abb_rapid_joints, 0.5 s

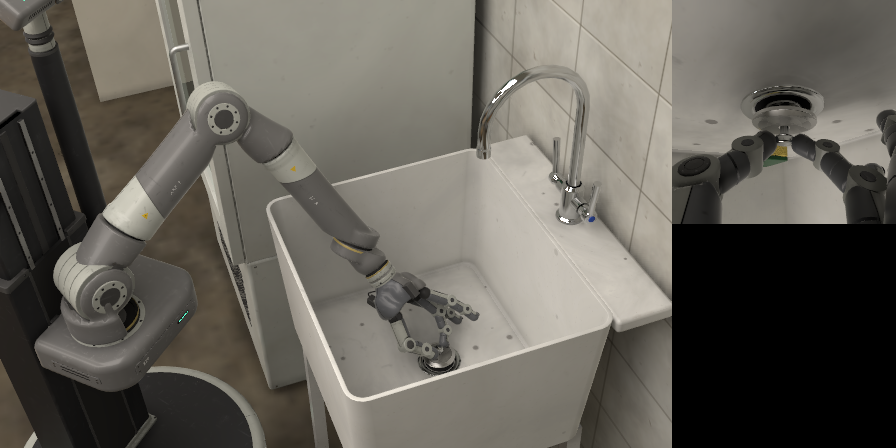R joints -66 47 -24 109 -87 23 49, 610 335 596, 69 -11 -72, 24 97 8, 14, tips 0 -19 175, 30 97 176, 0 18 177, -30 97 176. Torso joints 492. Camera 1092 -853 2045, -38 65 -65, 89 45 -7
MoveAbsJ [-65.6,47.5,-24.5,108.6,-87.2,23.4,48.6], vmax, fine, tool0;
g_MoveTo 13.6;
Set_thumb [0.0,-19.3,175.3];
Set_index [30.3,96.9,175.8];
Set_middle [0.0,17.6,177.1];
Set_ring [-30.3,96.9,175.8];
Set_torso [491.9];

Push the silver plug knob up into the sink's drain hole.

MoveAbsJ [-66.3,50.4,-25.5,108.0,-91.0,21.8,56.0], vmax, fine, tool0;
g_MoveTo 0.0;
Set_thumb [0.0,-0.3,167.0];
Set_index [30.3,96.5,176.0];
Set_middle [0.0,-11.1,163.6];
Set_ring [-30.3,96.5,176.0];
